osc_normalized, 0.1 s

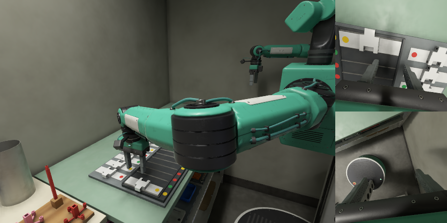R 361 -450 267, 0 0 -100, 0 -100 0, 110. L 542 502 62, -1 1 -100, 98 18 -1, 57. Base. Camera 84 869 465, 59 -75 -30, -79 -61 -4

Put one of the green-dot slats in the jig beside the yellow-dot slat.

[0.000, 0.000, 0.000, 0.000, 0.000, 0.000, -1.00, 0.147, -0.072, -0.006, 0.000, 0.000, 0.000, -0.04, 0.000, 0.000, 0.000]
